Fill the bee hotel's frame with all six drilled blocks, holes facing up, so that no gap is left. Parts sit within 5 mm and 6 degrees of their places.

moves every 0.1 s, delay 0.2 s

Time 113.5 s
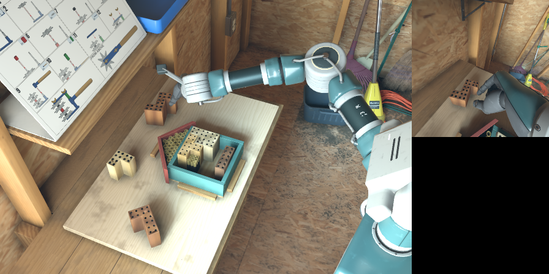C549 R472731492453588511522500597020t514522627i515572629m506544573r490540565l479539559e571670454

R472511514
R478505510i501500500
R488500506
R495499502
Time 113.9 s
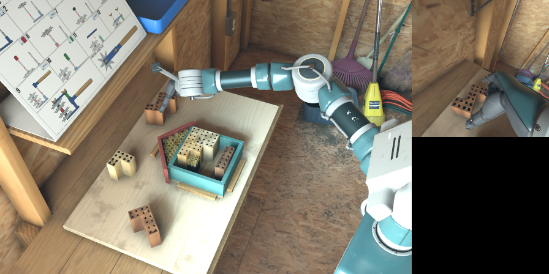C549 R464738502453588508516500599072t515488623i515606623m506544574r490540566l479539560e563678451

hold
hold
hold
hold
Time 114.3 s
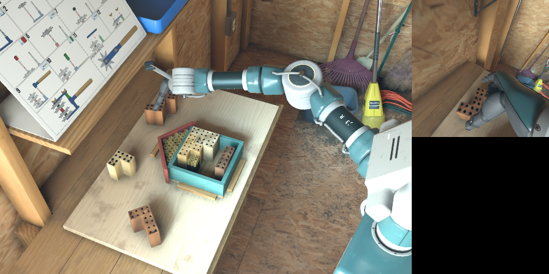C549 R461738504452588508516500599072t515488623i516605624m506544574r490540566l479539560e558680449

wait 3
R499503499
R498507500
R498513501500499500500
R499517500
R501517499
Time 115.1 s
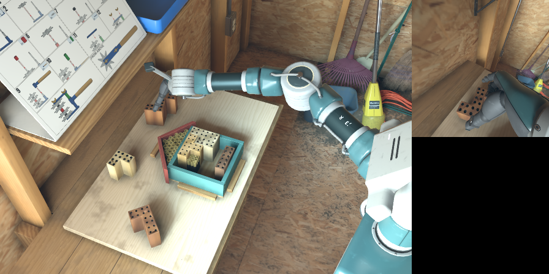C549 R460740504452588508516500599072t515488623i516605624m506544574r490540566l479539560e557681449

R501513498
R501507498
R501503498
hold
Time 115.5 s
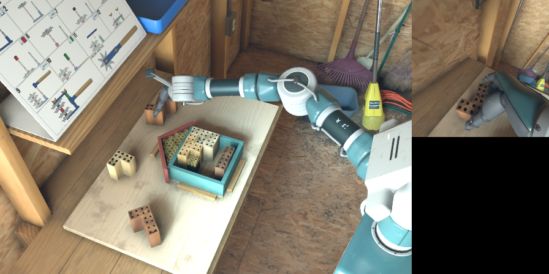C549 R460747504452588508516500599072t515488623i516605624m506544574r490540566l479539560e556685448

R501499499
hold
hold
hold
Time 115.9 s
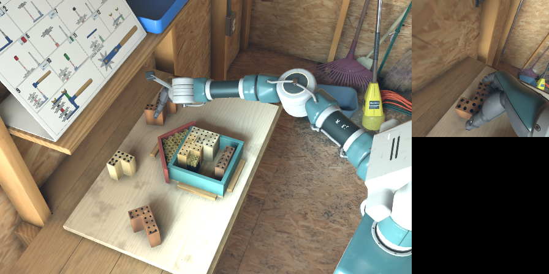C549 R460748505452588508516500599072t515488623i516605624m506544574r490540566l479539560e556685448

hold
Rt500508502i499491502
Rt500510502i499489502
hold
Rt500505500i500499500
Rt500507501i500493501m500500499r500500499l500500499
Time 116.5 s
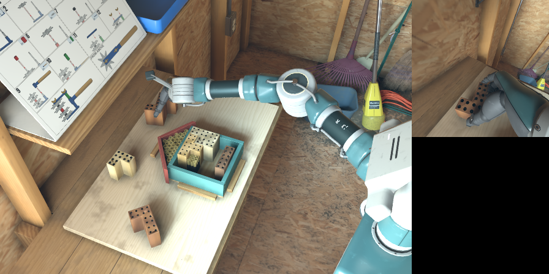C549 R460748505452588508516500599061t515495625i515597625m506544574r490540566l479539560e556685448

Rt500520502i501479502m500500497r500500497l500500497
Rt501531501i502466500l501500497
Rt501533501i502466500m500500497r500500497
Rt502534500i502466499m500500497r500500497l501501497
R501497498m500500497
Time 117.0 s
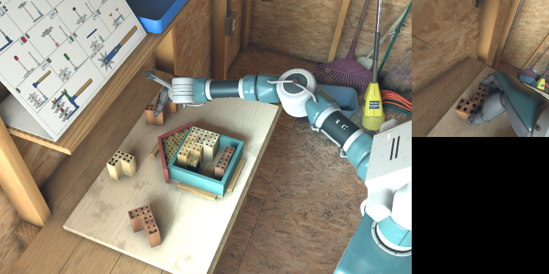C549 R460748505452588508516500599057t515497625i515595626m506544572r490540563l479539557e556685448

R501495498m500500497r500500497
R502490497m500500497r500500497l500500498
R504486494
R508482490m500500497r500501497l500500498
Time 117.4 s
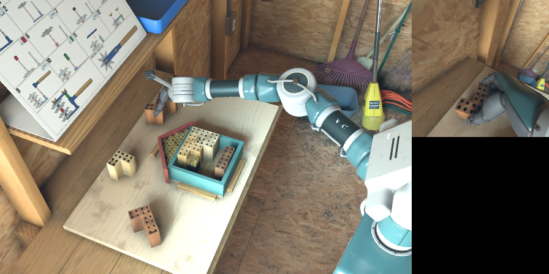C549 R460747505452588508516500599057t515497625i515595626m506544568r490540560l479540555e556685448

R512479485
R516477481m500500497l500501498
R518476477
R519472477500500500500m500501498r499501499l500501499
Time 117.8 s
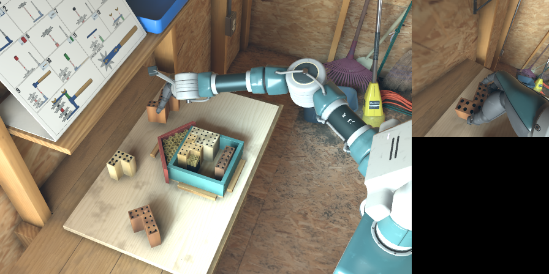C549 R463739500452587508516500599057t515497625i515595626m506544565r490541557l479540552e561679451

R519469478500501500500e520479505
R520470476500502500500e520478503
R523474473500504500500r500502499l500501500
R529481468499505500500
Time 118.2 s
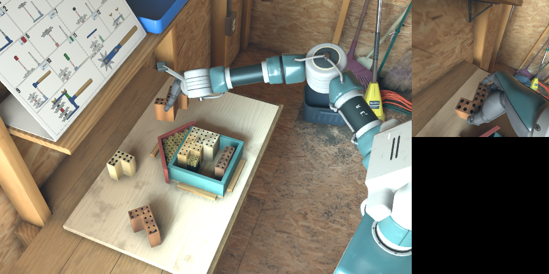C549 R471728492452587509517499599058t515497625i515595626m506545562r490542556l478541551e571671454

R533488464499506500500
R536495461500507500500
R537498460500507499500
R536499460500507499500
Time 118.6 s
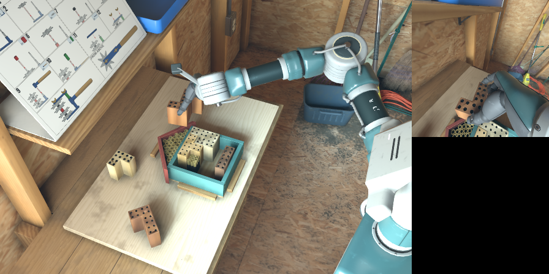C549 R484721478452587512524500597058t515497625i515595626m506545562r490543556l478542551e581664456

R535500461499506499500
R532501465499506500500e510496500
R527503470500505500500e506496500
R520505477500504499500
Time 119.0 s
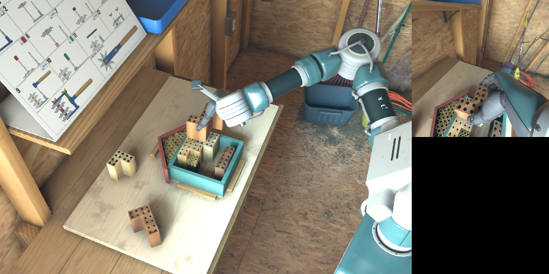C549 R499721463454587517533500594058t515497625i515595626m506545562r490543556l478542551e588662457

R514506484
R508505491
R504504495500501500500
hold
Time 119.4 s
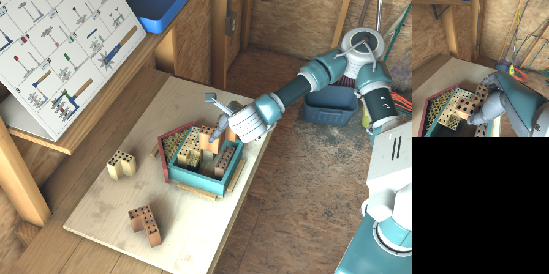C549 R507723455455587519538500593058t515497625i515595626m506545562r490543556l478542551e590661457

hold
hold
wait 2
R499503499500500499500
R499508501
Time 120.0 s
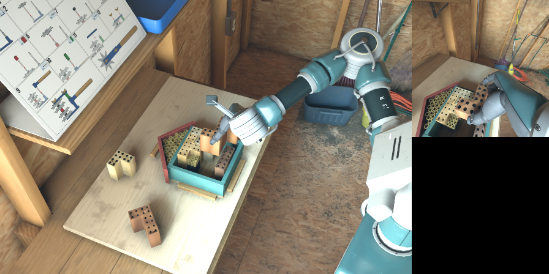C549 R507724454455587519539500592058t515497625i515595626m506545562r490543556l478542551e590662457

R499511501500500499500
R500511500
R500511498
R500512498500499500500
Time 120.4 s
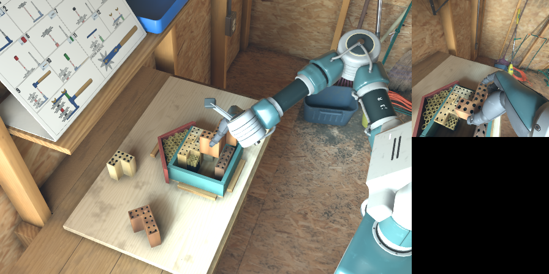C549 R507728455456588519539499592058t515497625i515595626m506545562r490543556l478542551e589663457

R501515498
R501517499500500500500
R501521500500501500500
R501524500
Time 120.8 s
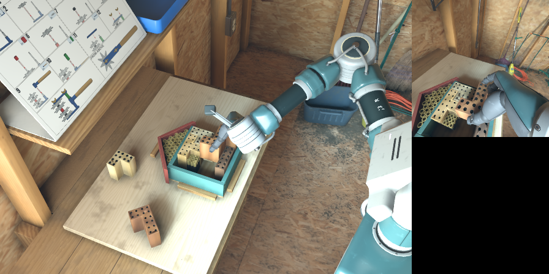C549 R507734455456588518538500593058t515497625i515595626m506545562r490543556l478542551e588666457

R501521499
R501515499e496506500
R501508498e496502499
R500503498
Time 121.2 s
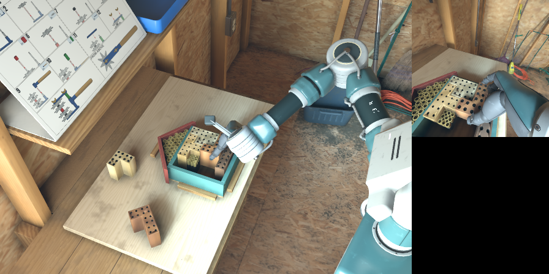C549 R507743455456588519539500592058t515497625i515595626m506545562r490543556l478542551e585670458

hold
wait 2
Rt501517501i501483501
Rt499500500i500499500
Rt500499500i500501500
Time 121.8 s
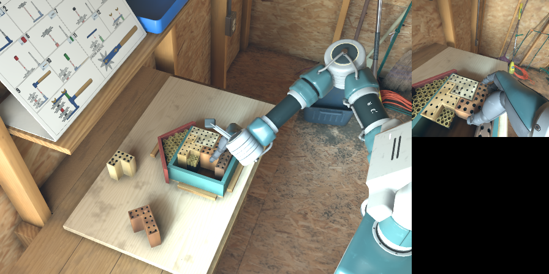C549 R507745455456588519539500592058t515497625i515595626m506545562r490543556l478542551e584671458

Rt500499500i500501500
Rt501499500i500502500
Rt500498500i500502500
Rt500498500i500502500
